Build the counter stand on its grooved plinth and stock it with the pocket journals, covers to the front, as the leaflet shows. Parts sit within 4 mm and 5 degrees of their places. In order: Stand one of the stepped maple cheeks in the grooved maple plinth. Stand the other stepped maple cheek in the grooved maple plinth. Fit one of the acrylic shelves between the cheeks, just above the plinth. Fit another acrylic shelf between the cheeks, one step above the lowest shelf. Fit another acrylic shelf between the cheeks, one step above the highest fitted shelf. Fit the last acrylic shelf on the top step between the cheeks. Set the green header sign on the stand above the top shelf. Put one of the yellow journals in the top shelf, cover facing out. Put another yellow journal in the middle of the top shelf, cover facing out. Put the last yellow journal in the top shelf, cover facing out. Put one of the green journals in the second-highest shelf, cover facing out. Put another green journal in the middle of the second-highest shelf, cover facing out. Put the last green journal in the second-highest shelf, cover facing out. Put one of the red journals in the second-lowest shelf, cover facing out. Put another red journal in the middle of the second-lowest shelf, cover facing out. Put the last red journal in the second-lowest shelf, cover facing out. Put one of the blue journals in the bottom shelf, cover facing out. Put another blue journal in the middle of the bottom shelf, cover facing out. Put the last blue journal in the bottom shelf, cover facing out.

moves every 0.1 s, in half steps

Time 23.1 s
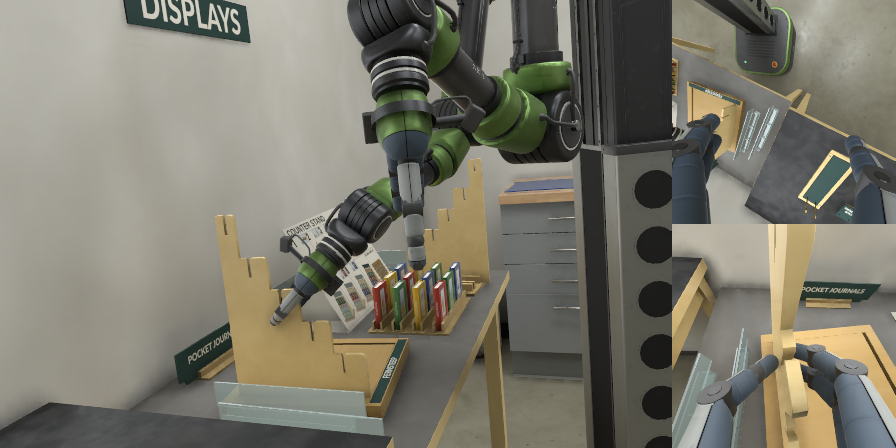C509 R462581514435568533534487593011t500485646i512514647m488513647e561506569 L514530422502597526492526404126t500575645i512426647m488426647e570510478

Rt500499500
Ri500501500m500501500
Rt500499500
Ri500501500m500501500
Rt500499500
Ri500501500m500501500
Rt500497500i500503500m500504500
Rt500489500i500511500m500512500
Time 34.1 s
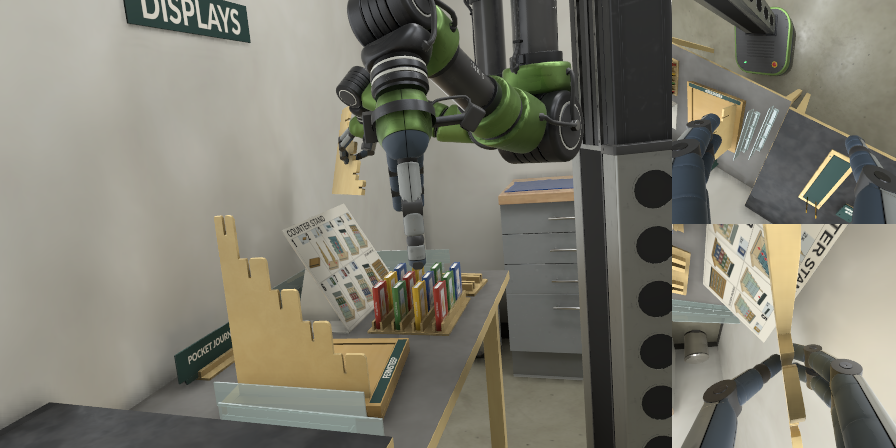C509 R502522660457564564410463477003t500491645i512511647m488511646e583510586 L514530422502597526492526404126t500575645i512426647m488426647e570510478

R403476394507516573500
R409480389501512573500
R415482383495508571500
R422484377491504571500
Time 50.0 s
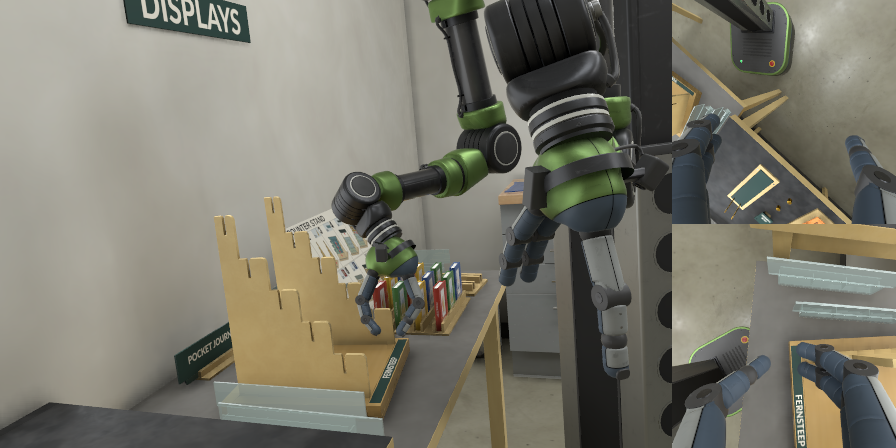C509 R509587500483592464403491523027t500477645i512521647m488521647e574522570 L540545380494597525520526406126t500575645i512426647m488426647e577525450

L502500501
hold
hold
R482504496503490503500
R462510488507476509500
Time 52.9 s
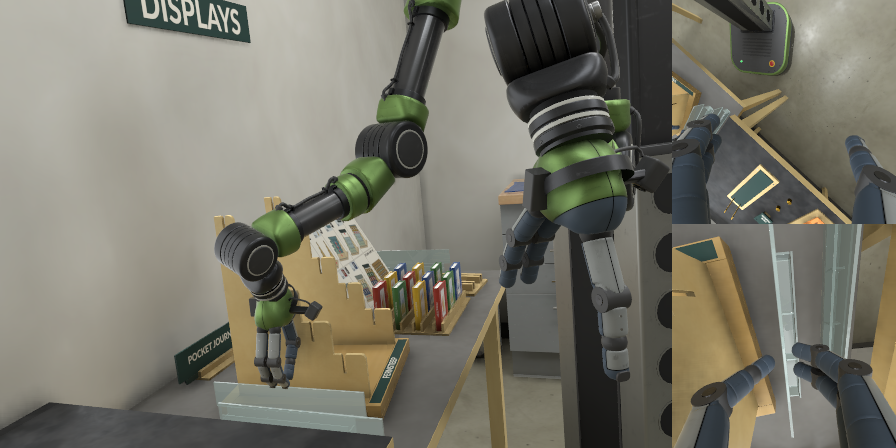C509 R463601493498600496462496407017t500482645i512516647m488516647e520514530 L540545380494597526520526406126t500575645i512426647m488426647e577525450

R502564501t500505500i500495500m500495500
R502558501t500505500i500495500m500494500
R501546503t500505500i500494500m500494500
R501526503t500505500i500494500m500494500
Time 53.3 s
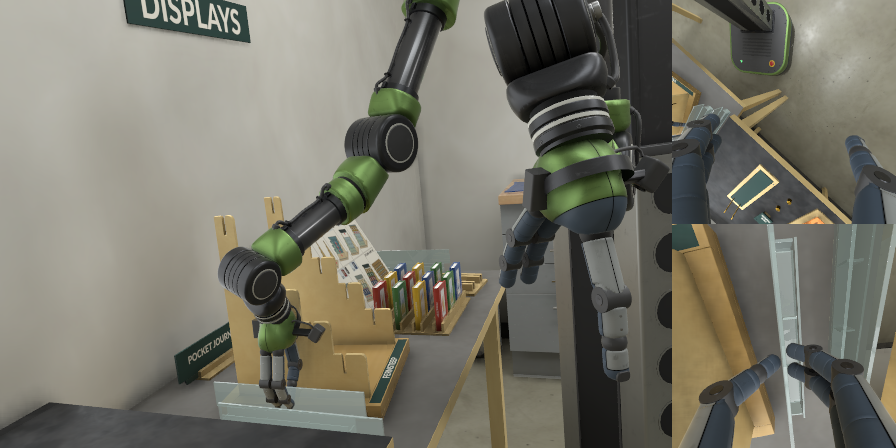C509 R463610493499600496463496407004t500488645i512510647m488510647e516511526 L540545380494597525520526406126t500575645i512426647m488426647e577525450

Rt500505500i500494500m500494500
Rt500503500i500495500m500498500
R503502503t500507497i500494497m500494497
Rt500515492i500489494m500488494
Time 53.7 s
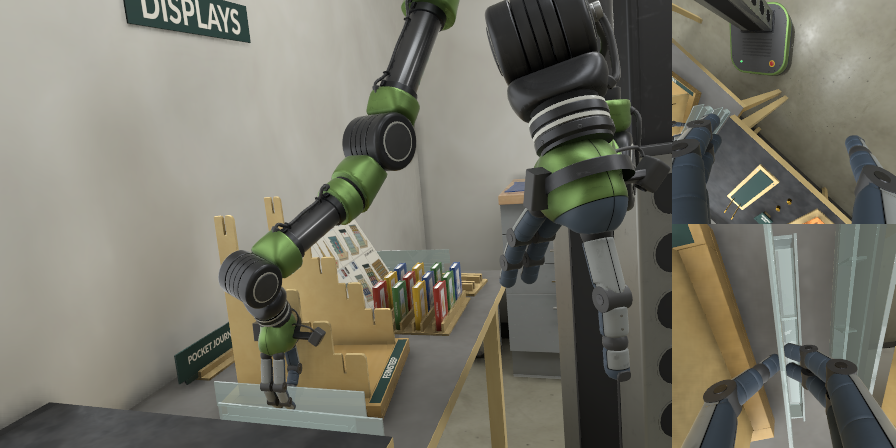C509 R463611493498600496463496407000t500491646i512507647m488507647e515510525 L540545380494597525520526406126t500575645i512426647m488426647e577525450

Rt500520488i500484491m500483491
hold
R501496503t500519490i500484492
R504480501501496503500
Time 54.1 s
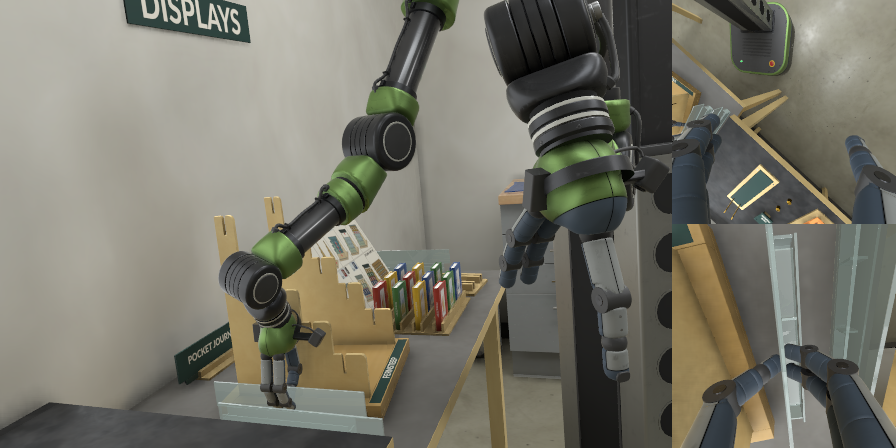C509 R463611493498600496463496407000t500492644i512507646m488507646e515510525 L540545380494597526520526406126t500575645i512426647m488426647e577525450

R506460500503492510500
R521436491508476524500
R539418482513460539500
R565404475514444550500
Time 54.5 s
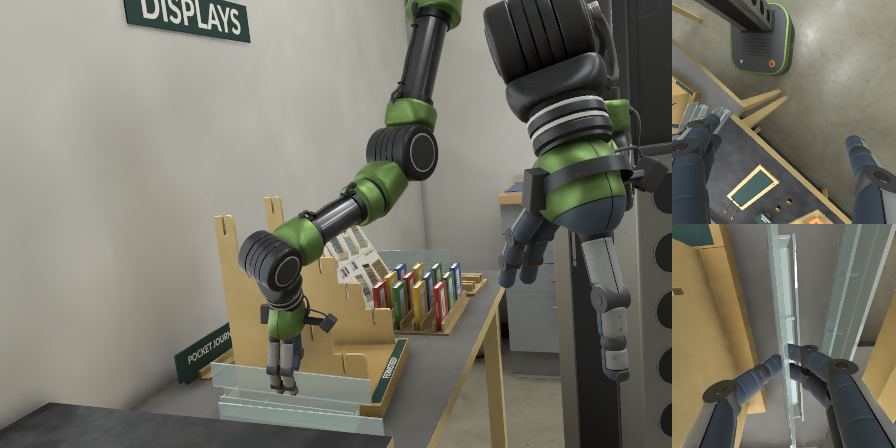C509 R466602491485599500477496403000t500492644i512507646m488507646e525516530 L540545380494597526520526406126t500575645i512426647m488426647e577525450

R584396474508434554500
R600396484500426545500
R610400502493418531500
R613410529491414514500
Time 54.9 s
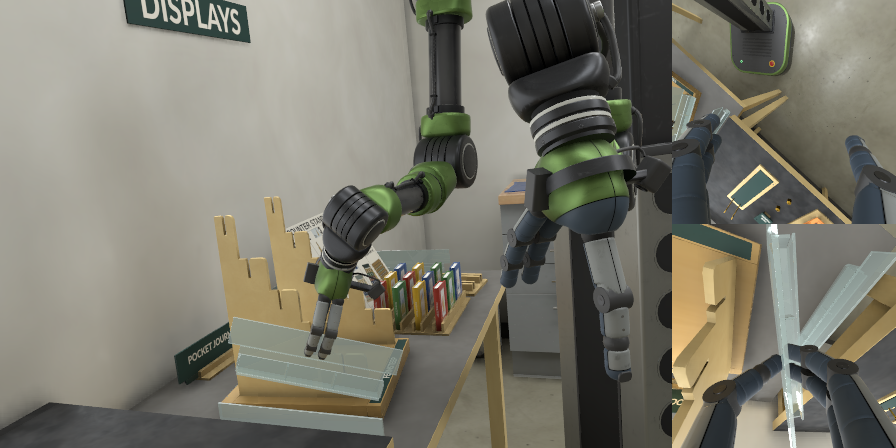C509 R481586488465593489518495402000t500492644i512507646m488507646e547524547 L540545380494596526520526406126t500575645i512426647m488426647e577525450

R610418555490410498500
R602424581495410490500
R592430598501410485500
R575438613507412486500
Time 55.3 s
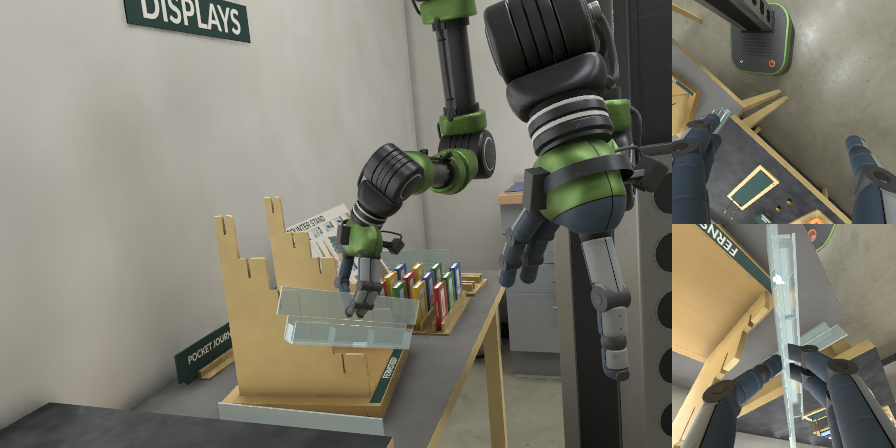C509 R497575500480594473561491422000t500492644i512507646m488507646e563524571 L540545380494597526520526406126t500575645i512426647m488426647e577525450

R558448626512414485500
R533464636519420484500
R510482640527426480500
R486506636534434478500
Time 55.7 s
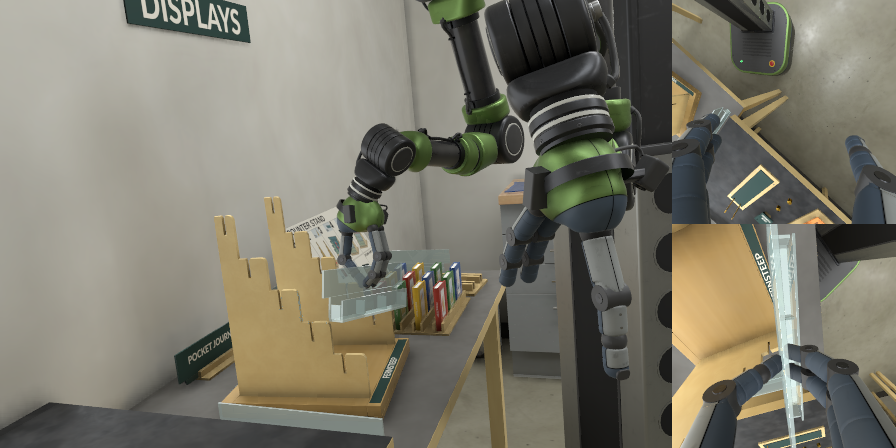C509 R502570521501598479588489453000t500492644i512507646m488507646e580518582 L540545380494597525520526406126t500575645i512426647m488426647e577525450

R469526625538444478500
R466540598534458483500
R471546568526472486500
R484534539
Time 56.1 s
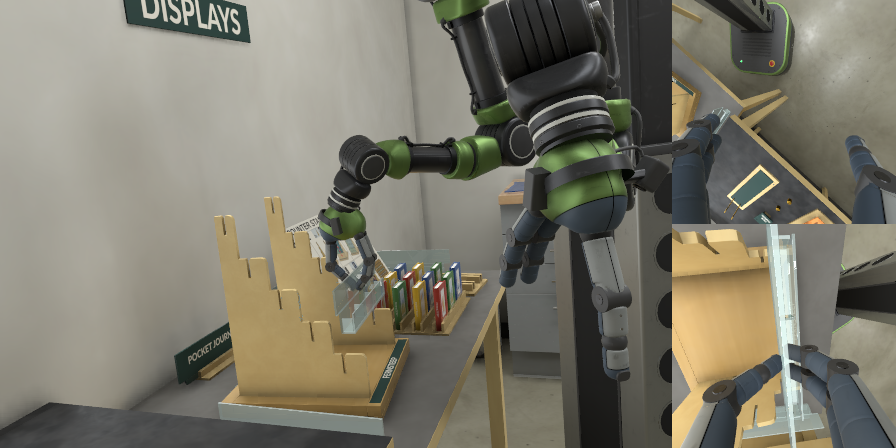C509 R497576536514599497595486472000t500492644i512507646m488507646e584519573 L540545380494597525520526406126t500575645i512426647m488426647e577525450

hold
R499506508504498500500
hold
R502500501
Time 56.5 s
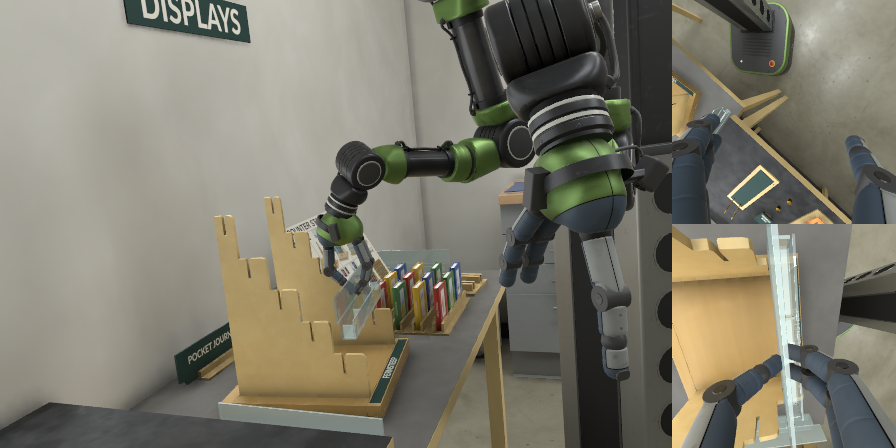C509 R497578538515599500595486473000t500492644i512507646m488507646e583519571 L540545380494597525520526406126t500575645i512426647m488426647e577525450

hold
hold
hold
R503512499499500502500
R503526497
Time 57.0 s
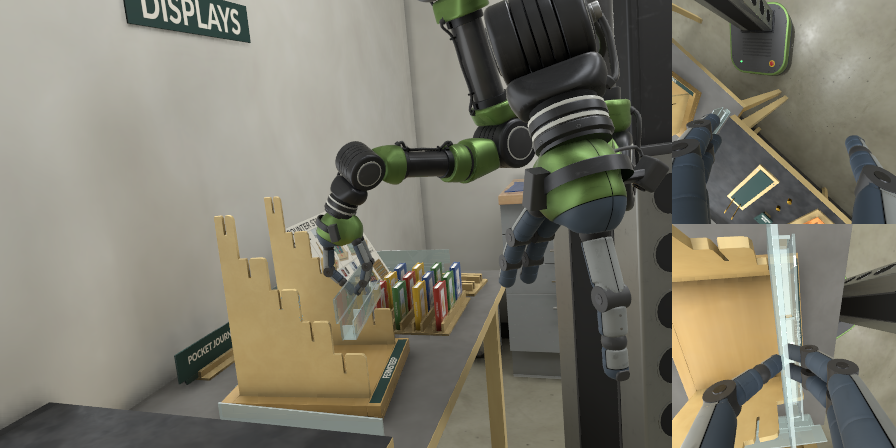C509 R496578538514599500595486473000t500492644i512507646m488507646e583520572 L540545380494597525520526406126t500575645i512426647m488426647e577525450

R505534498
R503532497
R500524494
R497516490
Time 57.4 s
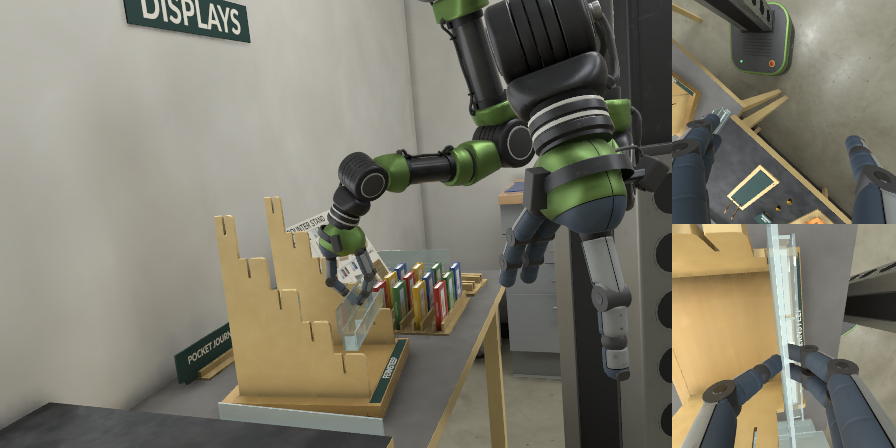C509 R497583537514599500595487473000t500492644i512507646m488507646e582520572 L540545380494597525520526406126t500575645i512426647m488426647e577525450

R496512492
R500510496
R501510498
R502512501497500501500
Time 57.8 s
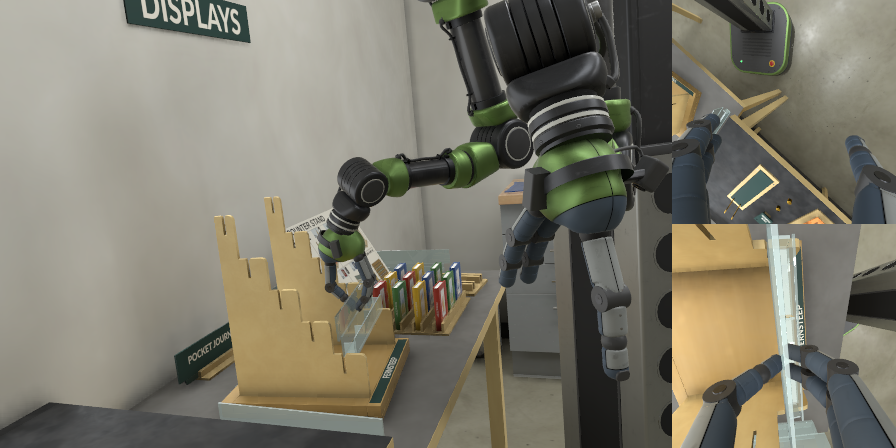C509 R496585536514599500595487473000t500492644i512507646m488507646e581520572 L540545380494597525520526406126t500575645i512426647m488426647e577525450

R503518503
R504526506495500502500
R504532508493500502500
R504534508493500502500
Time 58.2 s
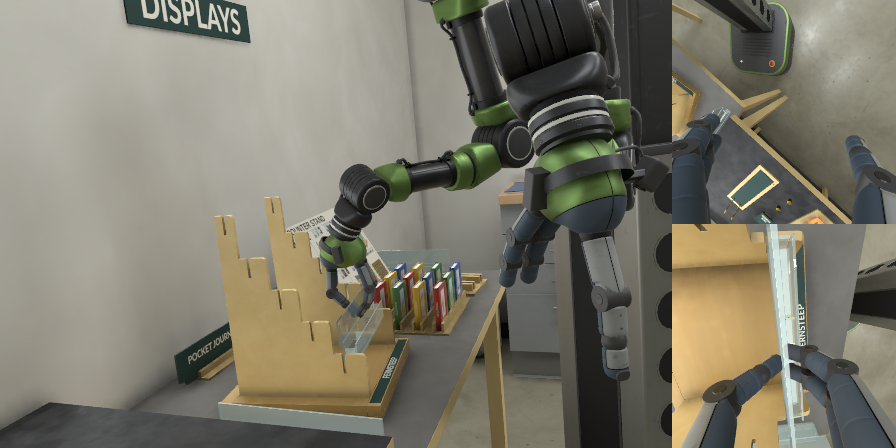C509 R497589536513599498596487474000t500492644i512507646m488507646e582520572 L540545380494597525520526406126t500575645i512426647m488426647e577525450

R502532505
R503528503
R501526503t500518491i500483492m500483491
R501524503
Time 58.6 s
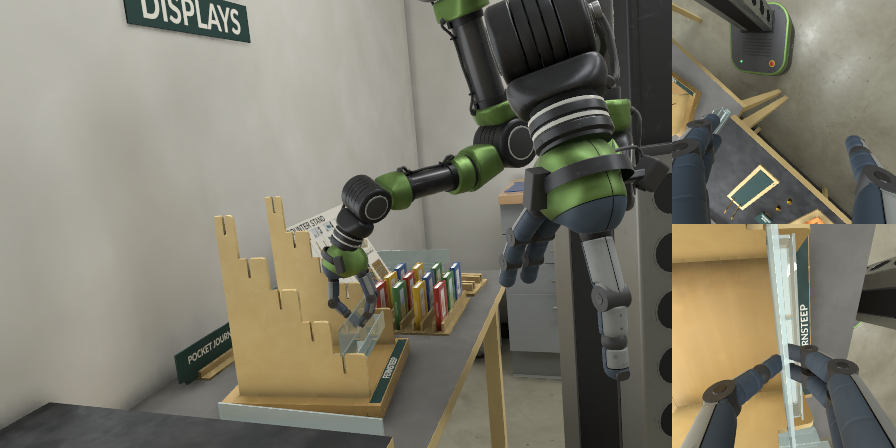C509 R497594537513599496596487474000t500492644i512507646m488507646e583519571 L540545380494597525520526406126t500575645i512426647m488426647e577525450

R502528501
R502534501
R502538501
R502538501
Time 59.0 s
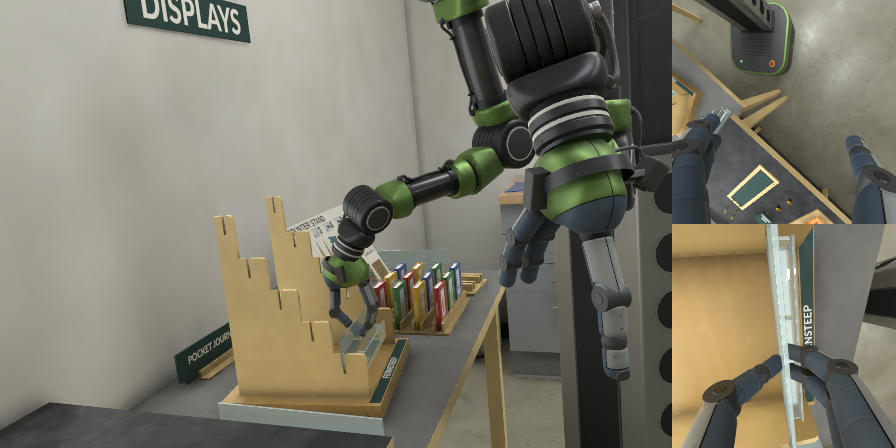C509 R497599537513599496596487474000t500492644i512507647m488507646e582520571 L540545380494597525520526406126t500575645i512426647m488426647e577525450

R502528501
hold
hold
hold
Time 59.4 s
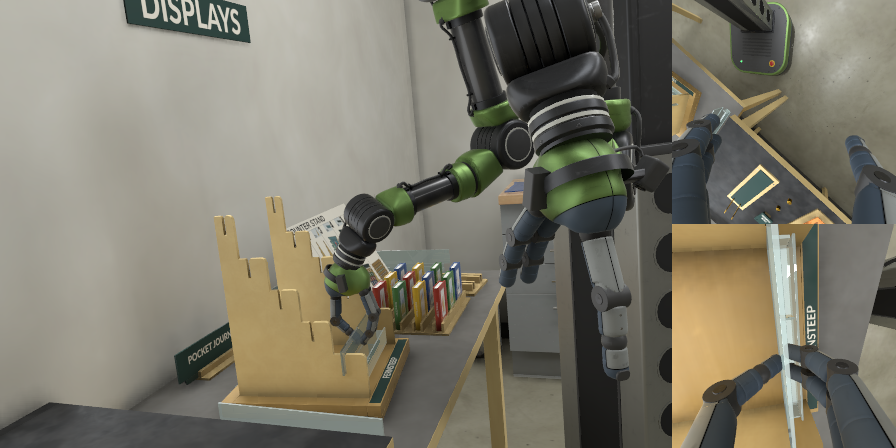C509 R497603537513599496596487474000t500492644i512507646m488507646e581520570 L540545380494597525520526406126t500575645i512426647m488426647e577525450

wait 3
R501502503
hold
hold
R501502503
hold
hold
R501498503
R501496503
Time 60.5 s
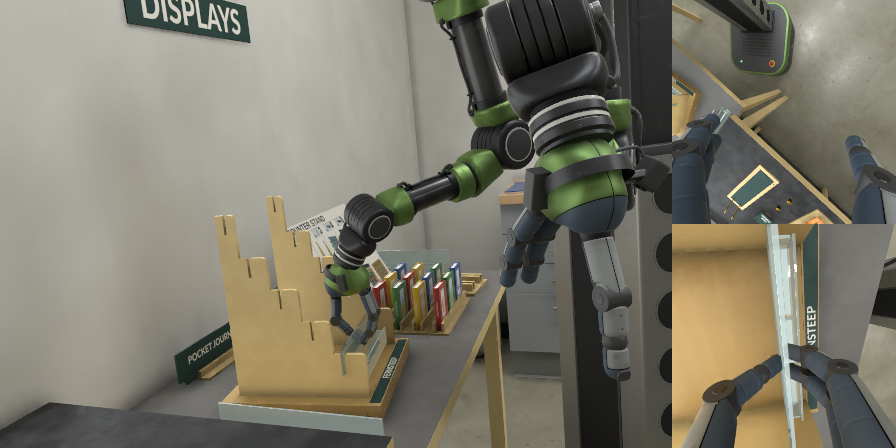C509 R497603537513599496596487474000t500492644i512507646m488507646e581520570 L540545380494597525520526406126t500575645i512426647m488426647e577525450

R501494503
R502492501
R502490501
R502488501
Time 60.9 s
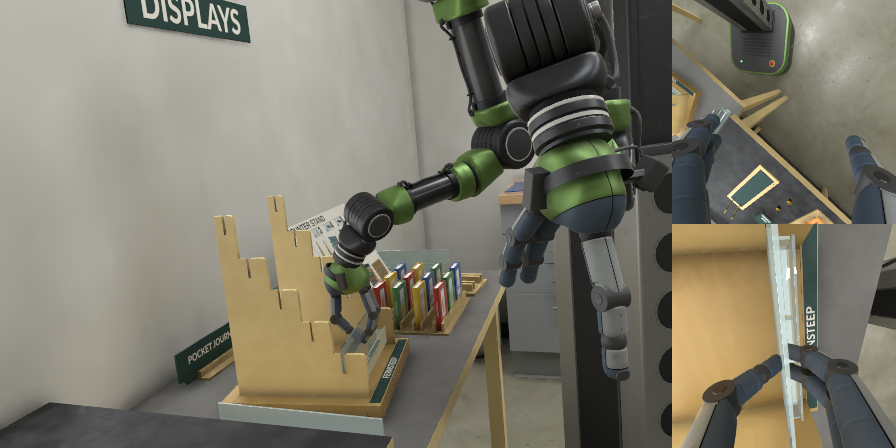C509 R497602537513599496596487474000t500492644i512507647m488507646e582520570 L540545380494597525520526406126t500575645i512426647m488426647e577525450

R500490500
hold
R501496498
hold
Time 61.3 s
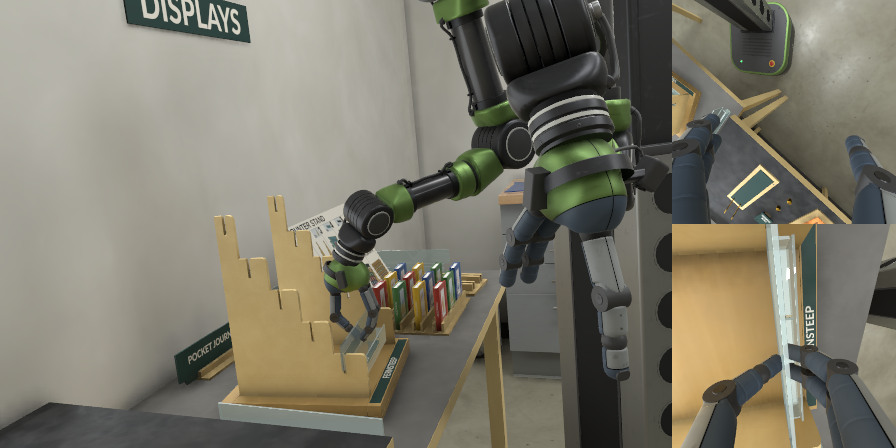C509 R497601537513599496596487474000t500492644i512507647m488507646e582520570 L540545380494597525520526406126t500575645i512426647m488426647e577525450

hold
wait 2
R502496501
hold
hold
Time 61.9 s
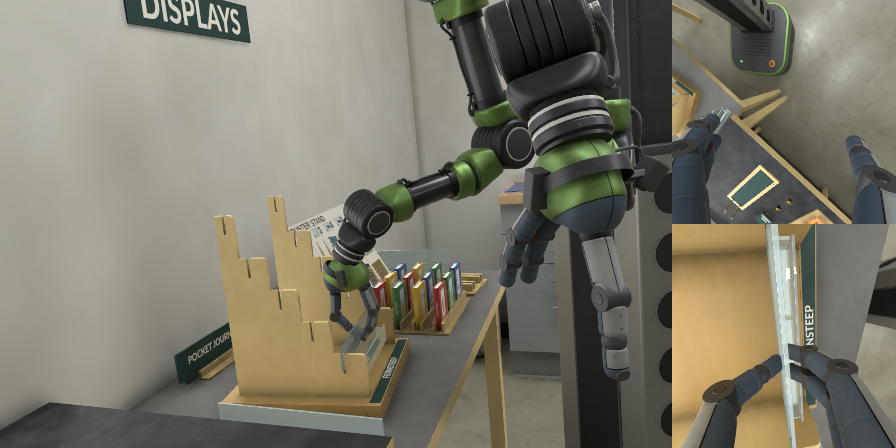C509 R497600537513599496596487474000t500492644i512507647m488507646e582520571 L540545380494597525520526406126t500575645i512426647m488426647e577525450

R500504500
R500508500t500517492i500482491m500482491
R499512502
R501512503
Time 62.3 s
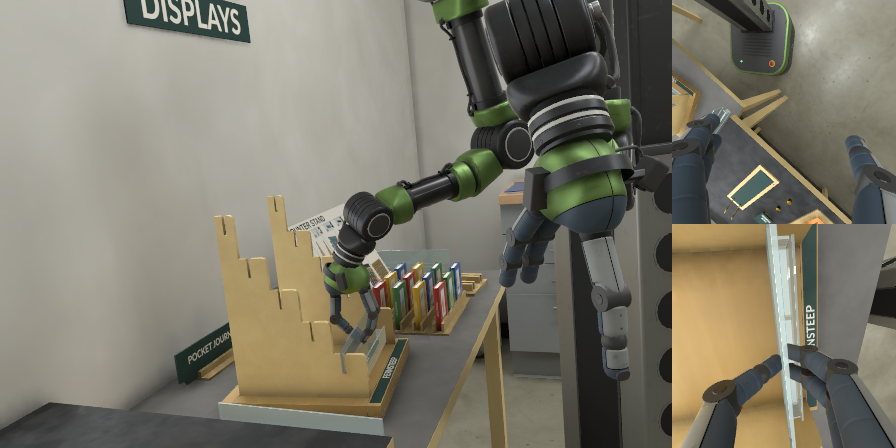C509 R497602537513599496596487474000t500491645i512507646m488507646e581520570 L540545380494597525520526406126t500575645i512426647m488426647e577525450

R501510503
hold
hold
hold
Rt500513494i500487494m500487494
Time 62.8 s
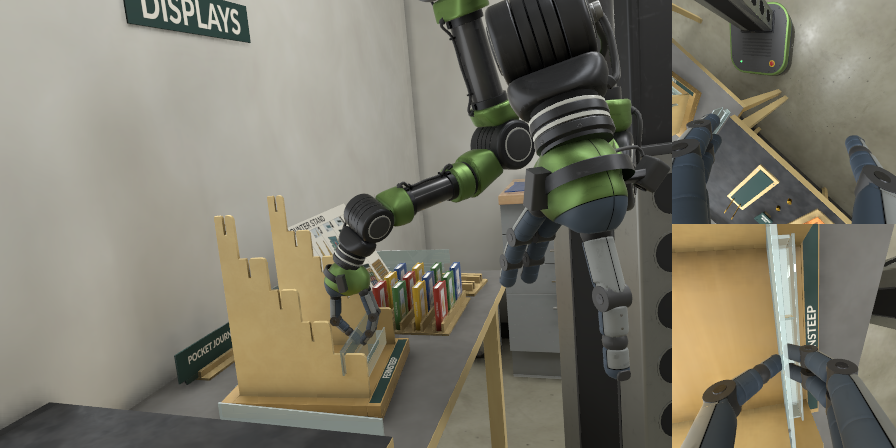C509 R497603537512599496596487474000t500491645i512507646m488507646e581520570 L540545380494597525520526406126t500575645i512426647m488426647e577525450

R502500501t500505498i500495498m500495498
R502498501t500499500i500501500m500501500
R500492500t500498500i500502500m500502500
R499474502t500497500i500503500m500503500
R497452501t500496500i500504500m500504500
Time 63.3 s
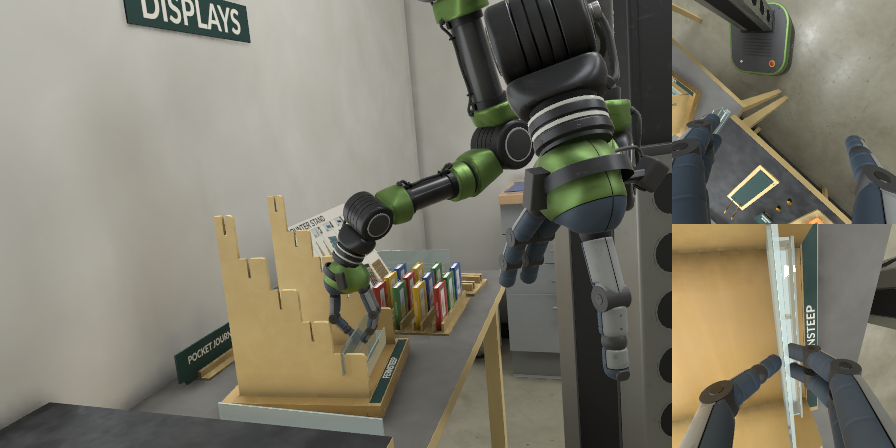C509 R497601537513599496596487474005t500488645i512510647m488510647e581520570 L540545380494597525520526406126t500575645i512426647m488426647e577525450

R498432499499506502500t500488500i500512499m500512499
R497418490499514504500t500490501i500511500m500511500
R499416461497534509500i500508500m500508500
R501418428495554513500
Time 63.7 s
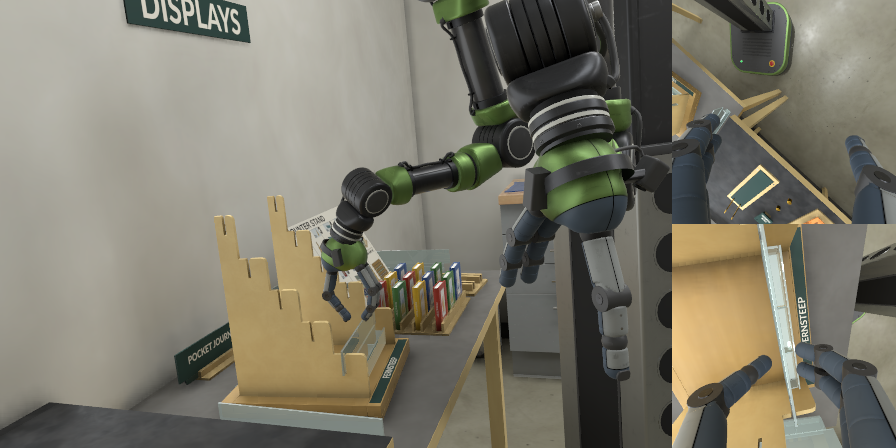C509 R496588534509599494593489464026t500478646i512521647m488521647e582519572 L540545380494597525520526406126t500575645i512426647m488426647e577525450

R500430397493570514500t500499500
R496440379488576515500
R489454368483580511500
R485468362480580508500
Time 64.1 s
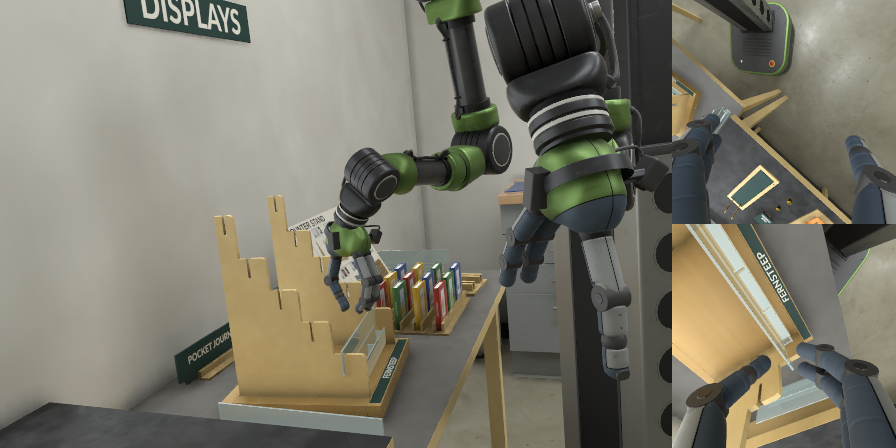C509 R495579515498599486572492431027t500478646i512521647m488521647e571522574 L540545380494597525520526406126t500575645i512426647m488426647e577525450

R474486362475582504500
R465500365472582500500
R449518372474584497500
R436532380476582491500
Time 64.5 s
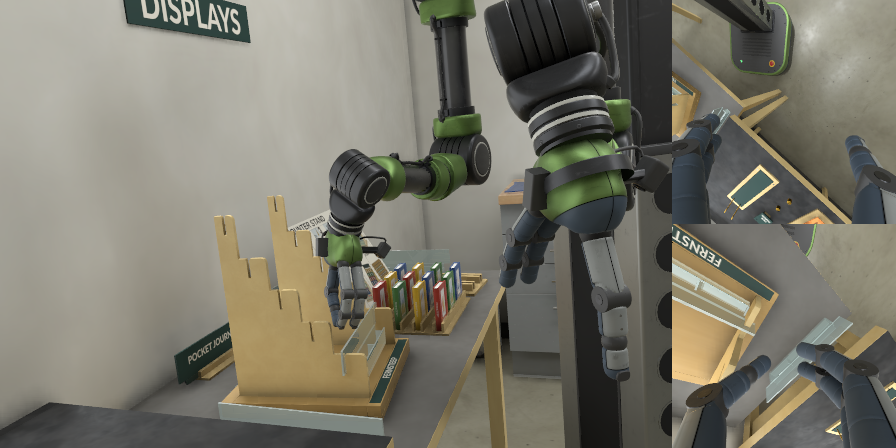C509 R489580493488596475535481408027t500477646i512521647m488521647e557525561 L540545380494597525520526406126t500575645i512426647m488426647e577525450

R425546391480582486500
R417556401484580481500
R417564412485578477500
R421568424487574478500
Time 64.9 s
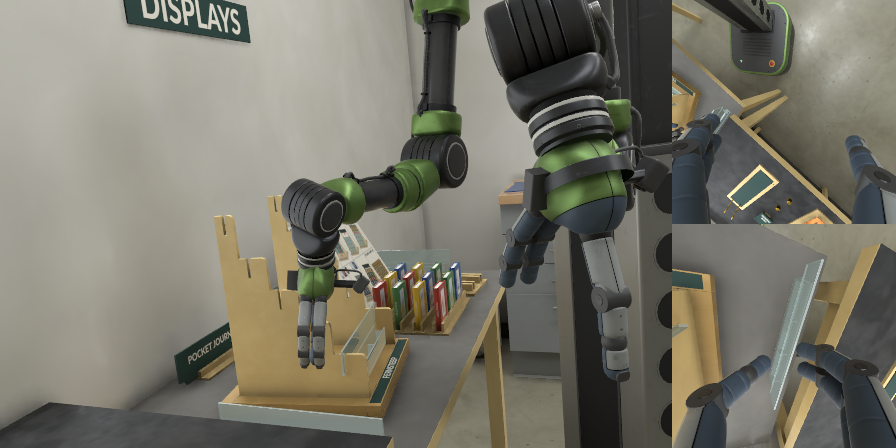C509 R476589477487595472491471405027t500477646i512521647m488521647e541523542 L540545380494597525520526406126t500575645i512426647m488426647e577525450

R440564444488564481500
R459554466491550484500
R480536484493532489500
hold
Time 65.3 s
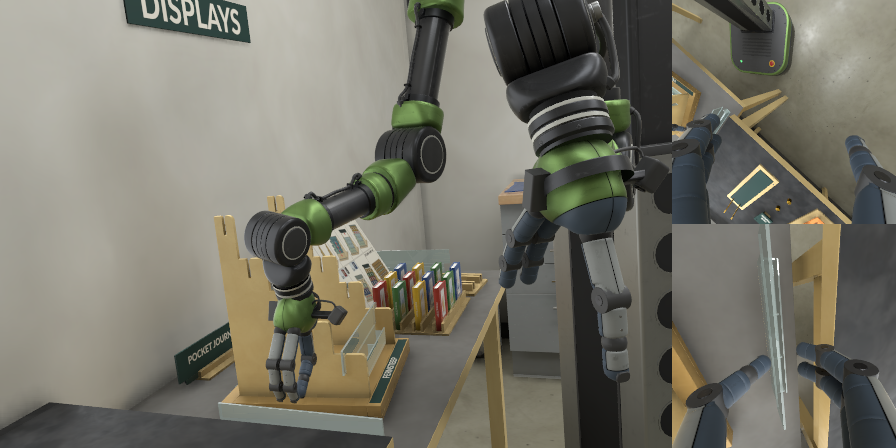C509 R469598471487595471464469412027t500477646i512521647m488521647e529518532 L540545380494597526520526406126t500575645i512426647m488426647e577525450

R500506500
hold
hold
hold
R499518502t500505500i500495500m500495500
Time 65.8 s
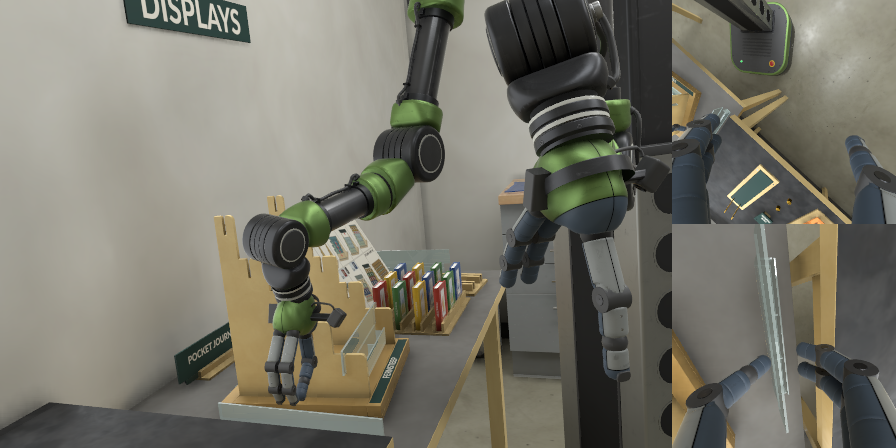C509 R469598470487595471462468413027t500478646i512521647m488521647e528517531 L540545380494597526520526406126t500575645i512426647m488426647e577525450

R499536502
R501556503t500505500i500495500m500495500
R501564503498500499500t500505500i500495500m500494500
R501558503t500505500i500495500m500495500
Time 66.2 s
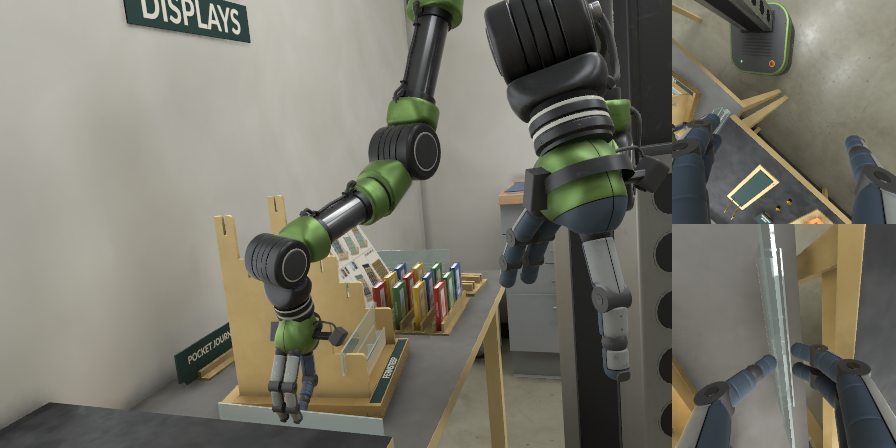C509 R469605470488595471462468413015t500484646i512516647m488516647e526516529 L540545380494597525520526406126t500575645i512426647m488426647e577525450

R501544503t500505500i500495500m500494500
R503528503t500505500i500494500m500494500
Rt500505500i500494500m500494500
Rt500505500i500494500m500494500
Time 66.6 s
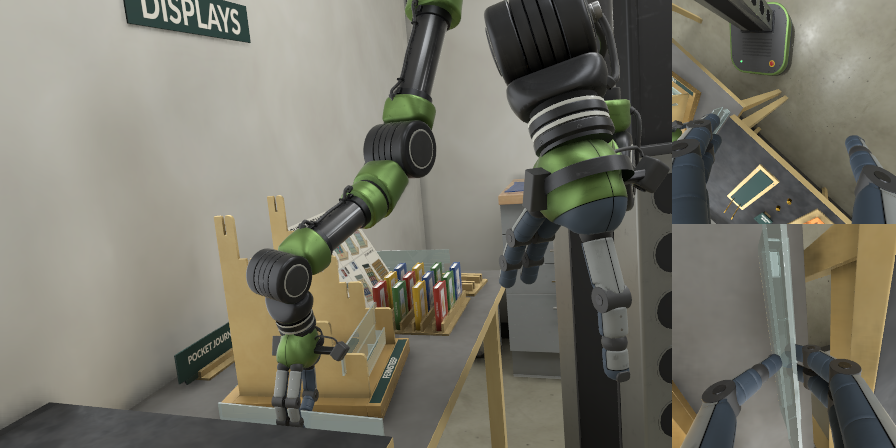C509 R469611471488595470462468413002t500490646i512509647m488509647e524515527 L540545380494597526520526406126t500575645i512426647m488426647e577525450

R501500503t500501499i500499499m500498499
Rt500508495i500494496m500493496
Rt500516491i500488493m500487493
Rt500520489i500484492m500484491
R502494501i500485493m500484492
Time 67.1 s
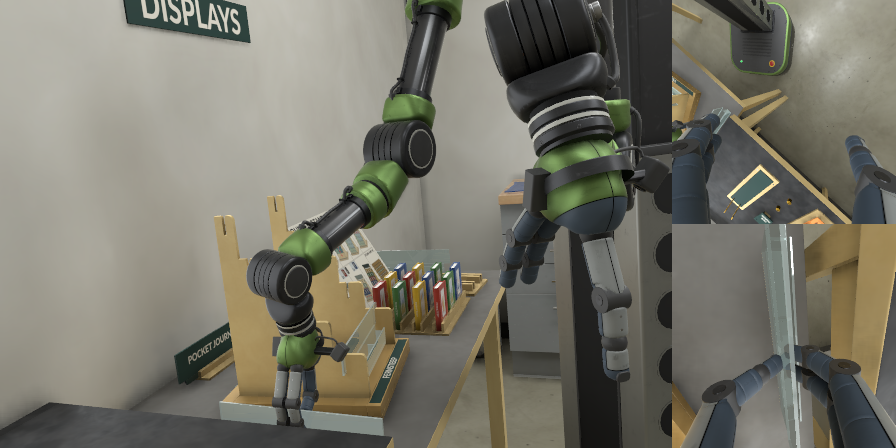C509 R469612471488595470462468413000t500492644i512508646m488507646e524514527 L540545380494597526520526406126t500575645i512426647m488426647e577525450

R501476503499496502500
R504454506499488502500t500518491
R515426518499468504500
R531404533499446504500
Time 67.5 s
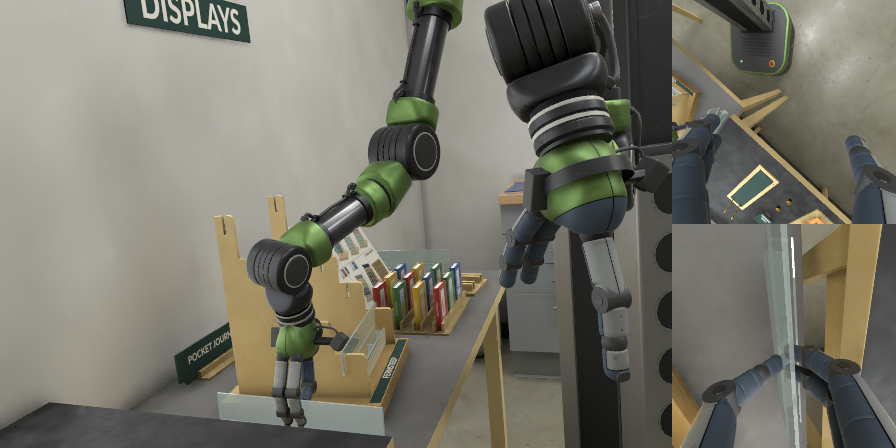C509 R469608471488595470465468412000t500492644i512507646m488507646e527517530 L540545380494597526520526406126t500575645i512426647m488426647e577525450

R548392554499430508500
R557388570499420515500
R558392585497418520500
R556396597494416523500
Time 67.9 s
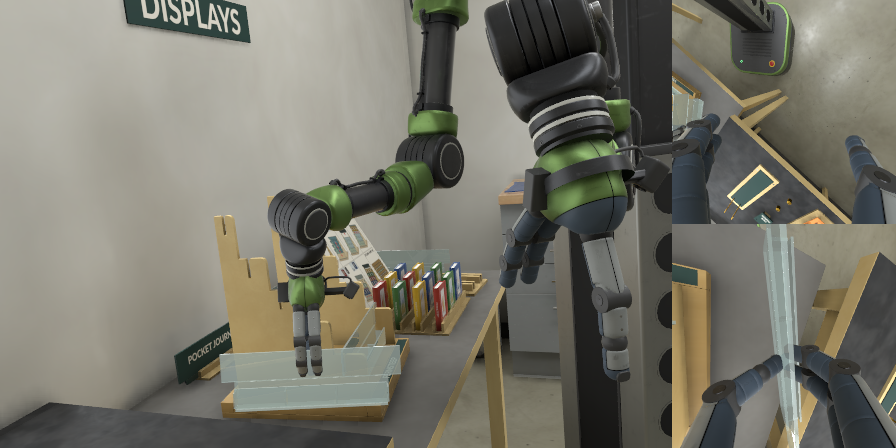C509 R477590480496594465507466406000t500492644i512507646m488507646e541523544 L540545380494597526520526406126t500575645i512426647m488426647e577525450

R550400606489416519500
R544404612484416513500
R541408615484414503500
R536412616485414494500
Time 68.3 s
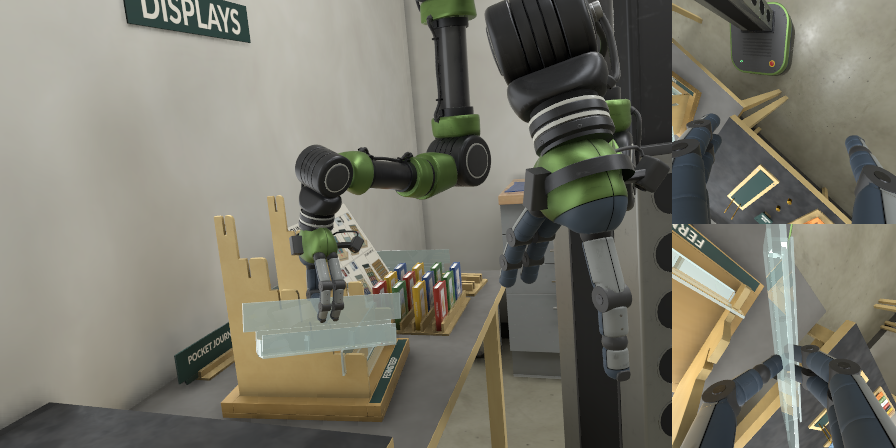C509 R484574497507591459550461422000t500492644i512507646m488507646e557525559 L540545380494597526520526406126t500575645i512426647m488426647e577525450

R530416620492414488500
R525422622500414487500
R514432629512420492500
R502446633520426499500
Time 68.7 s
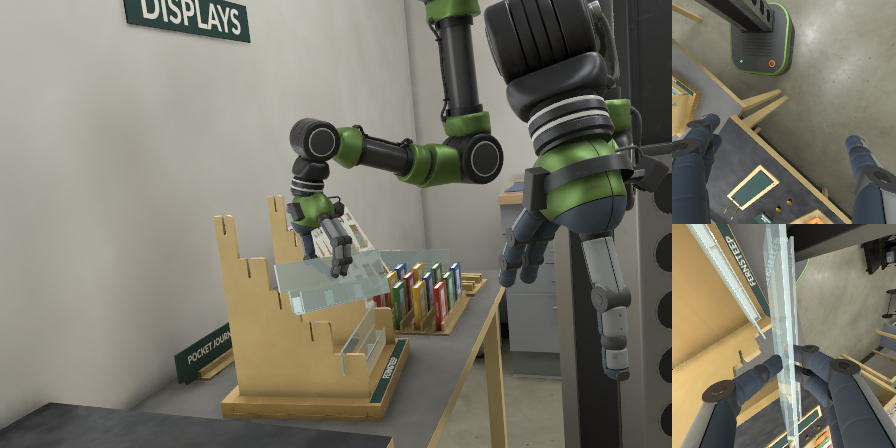C509 R489562516530589465576456453000t500492644i512507646m488507646e562525561 L540545380494597526520526406126t500575645i512426647m488426647e577525450

R486464631529438509500
R475482625534450519500
R473504601533466521500
R479518573527480520500
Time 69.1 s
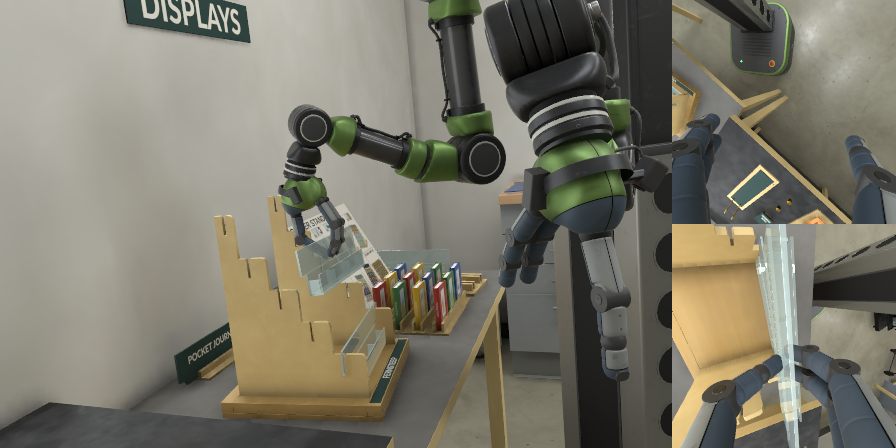C509 R486558536531595489590467471000t500492644i512507646m488507646e564524560 L540545380494597525520526406126t500575645i512426647m488426647e577525450

R487520542517490513500
R494514521
hold
hold
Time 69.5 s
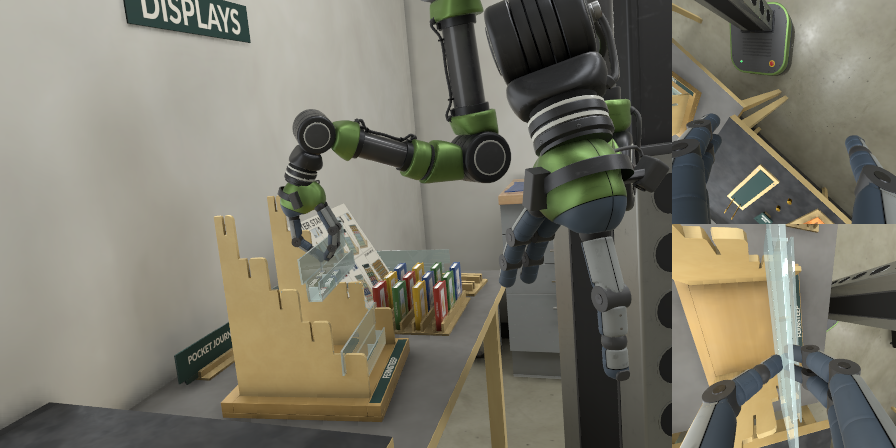C509 R484561541526597497593474473000t500492644i512507646m488507646e566524561 L540545380494597525520526406126t500575645i512426647m488426647e577525450

hold
hold
R503510499501498503500
R504522500503498503500
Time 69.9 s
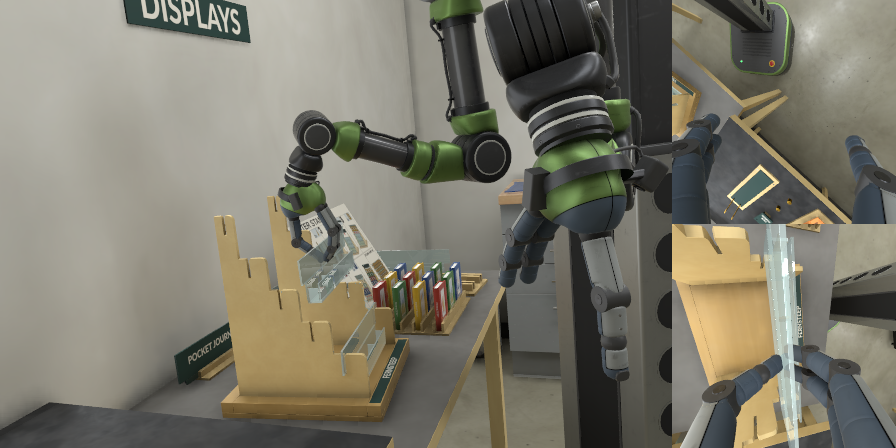C509 R483562541525597497593475474000t500492644i512507646m488507646e566524561 L540545380494597525520526406126t500575645i512426647m488426647e577525450

R506532500503498503500
R506534500503498503500
R506532500
R504530500
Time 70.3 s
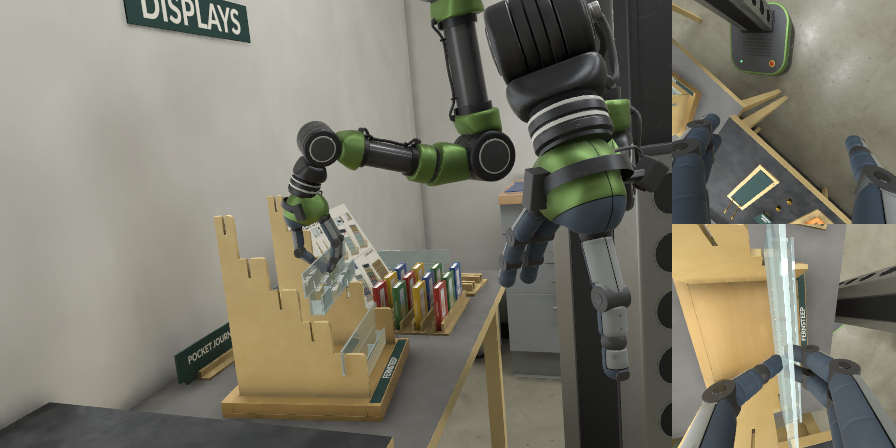C509 R484567541524597499594477474000t500492644i512507646m488507646e568524562 L540545380494597525520526406126t500575645i512426647m488426647e577525450

R501524496
R499516491
R499512491
R500510494
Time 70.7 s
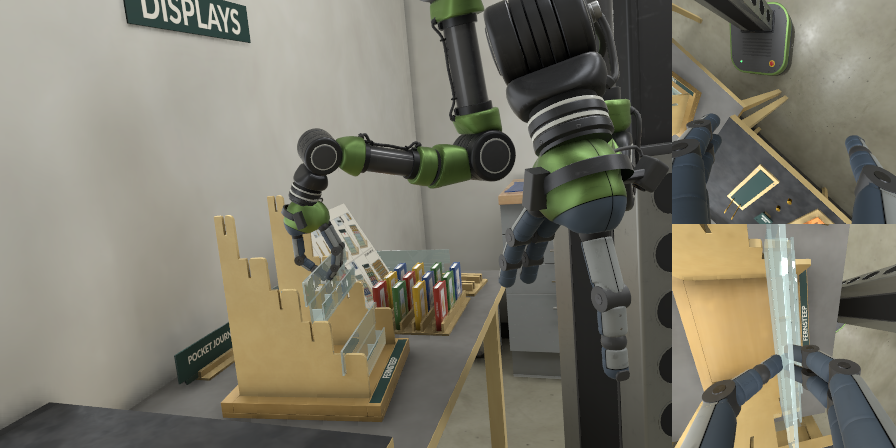C509 R484570540524597499594477474000t500492644i512507646m488507646e569524562 L540545380494597525520526406126t500575645i512426647m488426647e577525450

R501510498
R501512503497500501500
R502518505
R504526506495500502500
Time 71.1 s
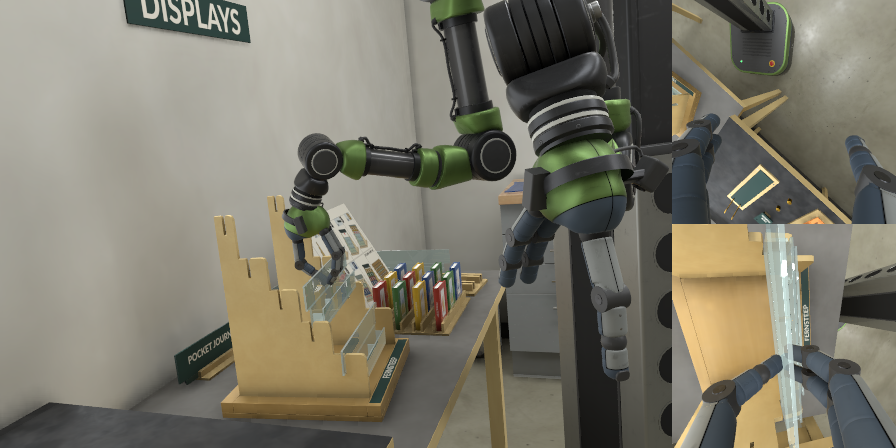C509 R484573540523597498594477475000t500492644i512507646m488507646e569524562 L540545380494597525520526406126t500575645i512426647m488426647e577525450

R504532508495500502500
R504534508493500502500
R502530505
R503528503
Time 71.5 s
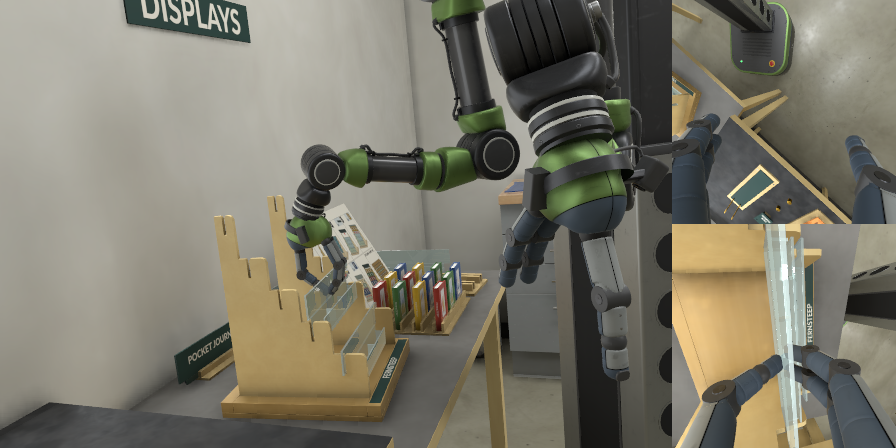C509 R484578541523597495594477475000t500492644i512507646m488507646e571523562 L540545380494597525520526406126t500575645i512426647m488426647e577525450

R502524501
R502524501
R502530501
R502534501
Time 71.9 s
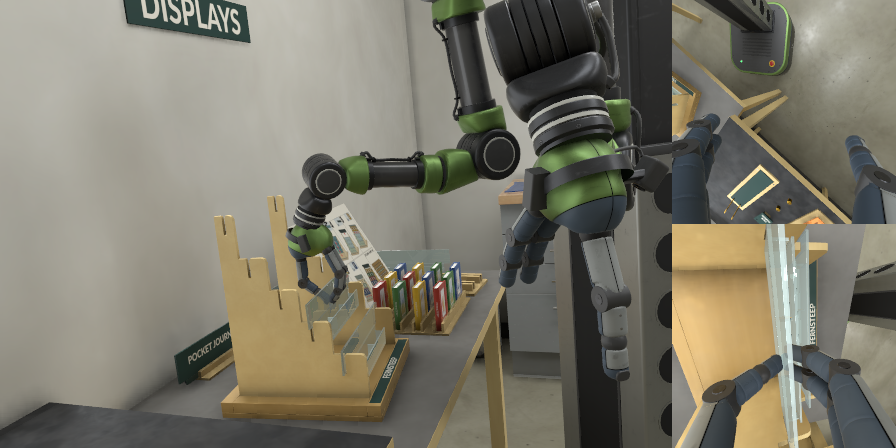C509 R484582541523597495594477475000t500492644i512507646m488507646e571523562 L540545380494597525520526406126t500575645i512426647m488426647e577525450

R501538503
R501538503
R502528501
hold
